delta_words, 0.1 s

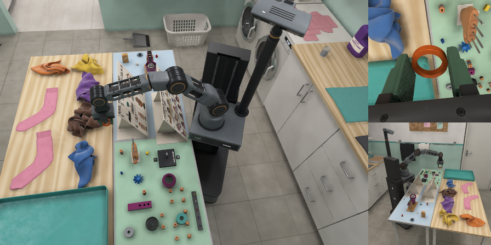R -308 1030 692, -1 100 0, 98 1 21, 42. Base. Camera 1347, 6 83 56, 100 -7 0

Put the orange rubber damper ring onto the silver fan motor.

R right 0 close 1 B486500500
